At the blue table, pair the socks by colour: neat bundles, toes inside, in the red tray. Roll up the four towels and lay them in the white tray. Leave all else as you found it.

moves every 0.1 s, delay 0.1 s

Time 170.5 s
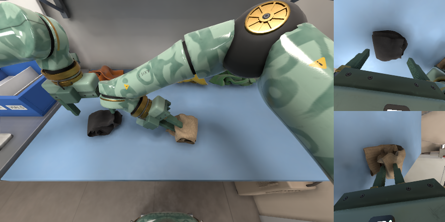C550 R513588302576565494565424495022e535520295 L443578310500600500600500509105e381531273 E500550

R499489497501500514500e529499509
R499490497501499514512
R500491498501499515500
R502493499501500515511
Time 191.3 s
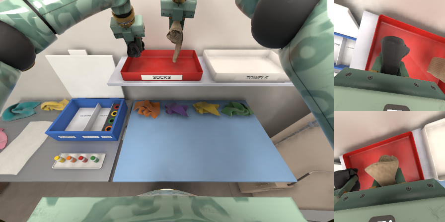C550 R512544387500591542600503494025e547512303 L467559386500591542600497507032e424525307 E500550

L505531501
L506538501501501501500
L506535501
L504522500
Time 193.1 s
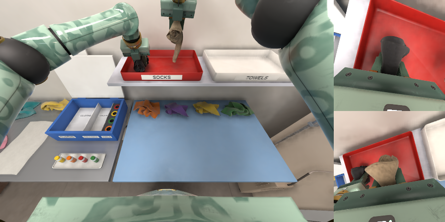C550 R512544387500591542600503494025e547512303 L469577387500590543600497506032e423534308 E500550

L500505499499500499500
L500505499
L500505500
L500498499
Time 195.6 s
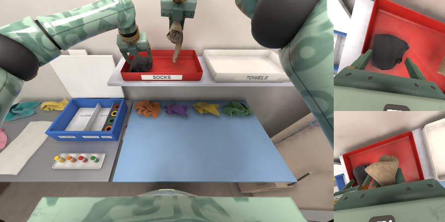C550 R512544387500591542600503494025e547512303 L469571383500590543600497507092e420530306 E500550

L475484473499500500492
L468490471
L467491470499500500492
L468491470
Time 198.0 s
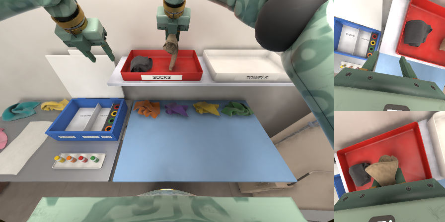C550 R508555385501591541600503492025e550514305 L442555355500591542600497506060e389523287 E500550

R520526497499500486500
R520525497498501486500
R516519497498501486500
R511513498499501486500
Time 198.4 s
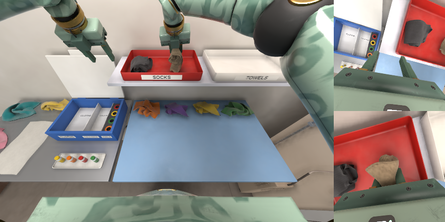C550 R516566384517590539599485492025e551517306 L442555355500591542600497506060e389523287 E500550

R509509499499501486497
R508508498499501486500
R508508498499502486500
R508508498499502487500
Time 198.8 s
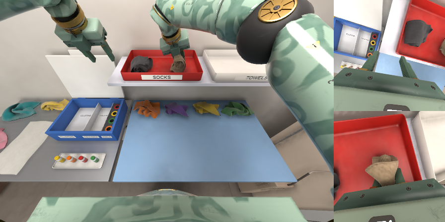C550 R520570384533587538594468492023e544520305 L442555355500591542600497506060e389523287 E500550

R505505499499501491500
hold
hold
hold
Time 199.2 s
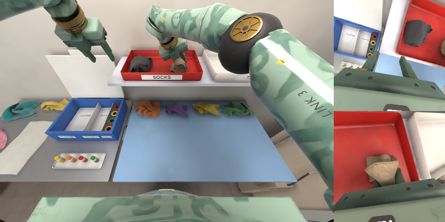C550 R522573384547581536588453491023e538524305 L442555355500591542600497506060e389523287 E500550

R500500499
R500502499 L500500499
R501504499
R502505499
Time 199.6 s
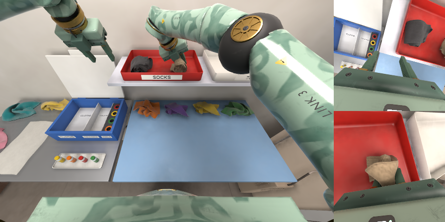C550 R522574383547581536588453491023e538524305 L442555355500591542600497506060e389523287 E500550

R502505499
R502505499
R501505500
R501505500501500500500
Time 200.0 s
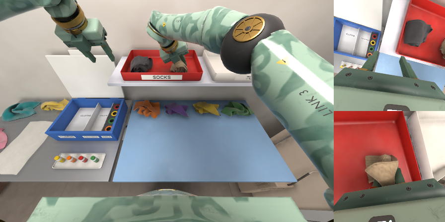C550 R523576383547581536588453491023e540525305 L442555355500591542600497506060e389523287 E500550

R501505499
R500499499500500500497
R500499500499500500508
R500500500499500500508
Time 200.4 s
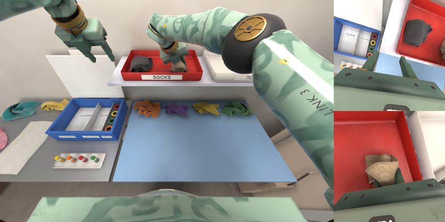C550 R523577383547581536588454490022e540525306 L442555355500591542600497506060e389523287 E500550

R500500499500500500500
hold
hold
R500498500500500500514
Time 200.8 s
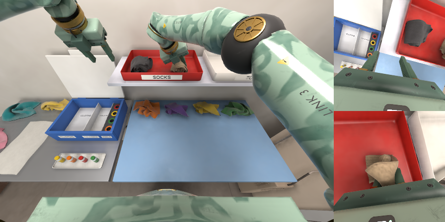C550 R523577383547581536588454490022e540525306 L442555355500591542600497506060e389523287 E500550

R500496500500500500528
R500495499
R499498499500500500514
R499496500
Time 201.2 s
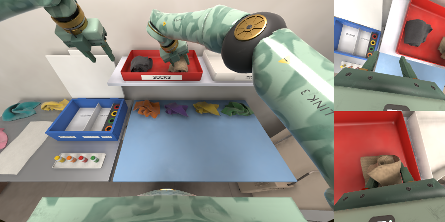C550 R523575384547581536588454490061e540524306 L442555355500591542600497506060e389523287 E500550

R498495499500499501500
R495483495500499506500
R492471490501499511500
R490465487502499514500
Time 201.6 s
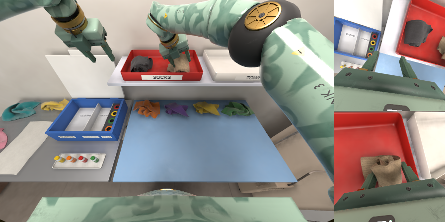C550 R522572382543582537590457491064e542521305 L442555355500591542600497506060e389523287 E500550

R490467485502499514500
R497475481502500514500
R504484476501500515497
R508488473501500515500
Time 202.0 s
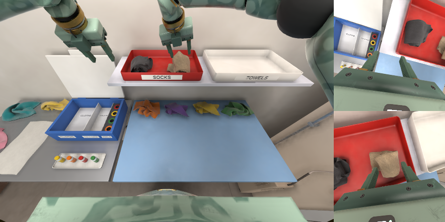C550 R519558375524588540597478490064e555508303 L442555355500591542600497506060e390523287 E500550

R508489472501500515500
R508489471501499515500
R507489473501499513500
R505493483500500508500
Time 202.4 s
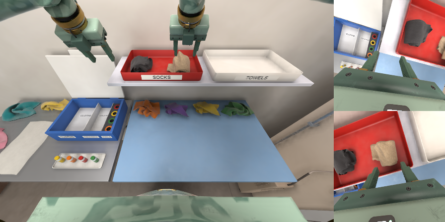C550 R522554363504590543600500491061e576503299 L442555355500591542600497506060e389523287 E500550

hold
hold
hold
hold
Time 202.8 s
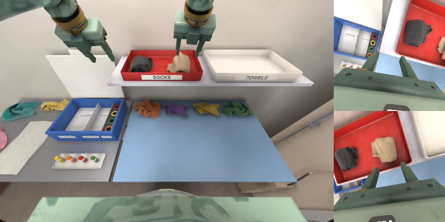C550 R522553361500590543600504491061e583502297 L442555355500591542600497506060e389523287 E500550

hold
R501500499
hold
hold
hold
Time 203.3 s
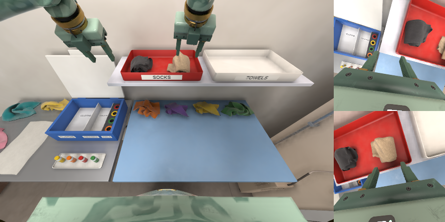C550 R522553361500591542600504491061e582502297 L442555355500591542600497506060e389523287 E500550

R518501492499499500497 L498500494499501500497
R536503485498498500496 L496502489498501501500
R545504482498497499500 L497502487498502501500
R544505482497497499500 L497501487498502501497
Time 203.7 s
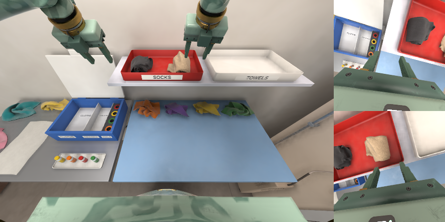C550 R532554357499591541600504493057e590503295 L441556352500591541600498505057e388524286 E500550

R543505483497498499500 L495502487497502500500
R542504483497498498496 L494503487497502500500
R543504482497498498500 L495502488497501501500
R544504482497498499500 L496502487497501501496
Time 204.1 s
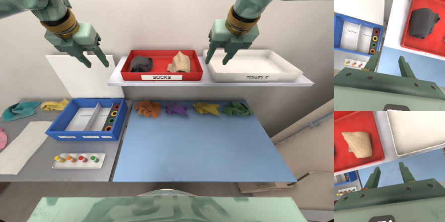C550 R548556351499592538600502496053e606505286 L440557348500592538600498503054e385524283 E500550

R544505483497497499500 L496502487498502501500
R541504484497497498500 L495502488498502501500
R525502489 L496501493
R509500495499500499497 L499500497499500500500
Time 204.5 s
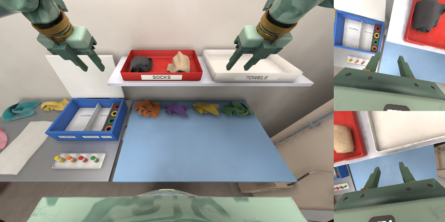C550 R567558343499594534600501500053e619509276 L437558343500594535600500500050e383524280 E500550

L500500500
hold
R500500500
hold
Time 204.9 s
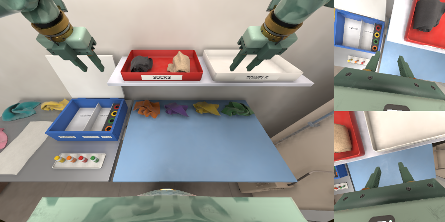C550 R567558342500594534600500500050e620509274 L437558342500594534600500500050e383524280 E500550

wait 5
L500500500
R499499500
hold
hold
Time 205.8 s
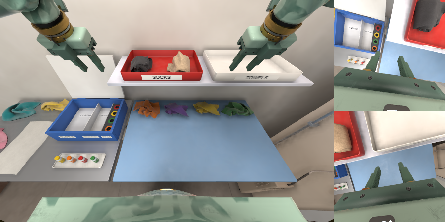C550 R567558343500594534600500500050e620509275 L437558343500594534600500500050e383524280 E500550

hold
B499498500
B497493500
B494486500
B490479500
